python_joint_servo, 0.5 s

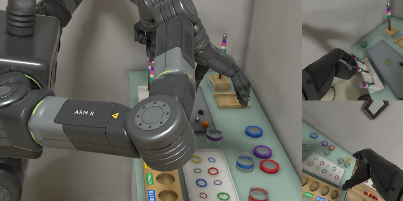R joints 110 35 -72 114 -107 101 -106, 471 -99 1054, 0 0 -100, 100 0 0, 96, tips 15 -12 123, 21 106 124, 4 106 125, -13 107 122, -28 104 102. L joints 141 58 -124 128 91 -113 149, 367 346 962, 0 0 -100, 1 -100 0, 6, tips 15 -36 124, 24 -56 126, 6 -58 125, -10 -40 61, -21 -39 56. Torso joints 208. Base. Camera 235 -1071 1584, 8 87 -48, 100 -7 4
right.servo_j([1.920, 0.612, -1.256, 1.992, -1.863, 1.764, -1.844])
right.gripper.move(0.096)
right.move_thumb(0.015, -0.012, 0.123)
right.move_index(0.021, 0.106, 0.124)
right.move_middle(0.004, 0.106, 0.125)
right.move_ring(-0.013, 0.107, 0.122)
right.move_little(-0.028, 0.104, 0.102)
left.servo_j([2.456, 1.020, -2.172, 2.227, 1.596, -1.972, 2.609])
left.gripper.move(0.006)
left.move_thumb(0.015, -0.036, 0.124)
left.move_index(0.024, -0.056, 0.126)
left.move_middle(0.006, -0.058, 0.125)
left.move_ring(-0.010, -0.040, 0.061)
left.move_little(-0.021, -0.039, 0.056)
torso.move(0.208)
base.move(0.000, 0.000, 0.000)

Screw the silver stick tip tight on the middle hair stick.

right.servo_j([1.923, 0.611, -1.254, 1.991, -1.861, 1.766, -1.845])
left.servo_j([2.573, 1.404, -2.149, 2.457, 1.234, -1.697, 1.605])
left.gripper.move(0.000)
left.move_thumb(0.016, -0.046, 0.121)
left.move_index(0.022, -0.049, 0.124)
left.move_middle(0.006, -0.054, 0.123)
left.move_ring(-0.010, -0.041, 0.058)
left.move_little(-0.021, -0.040, 0.053)
torso.move(0.207)
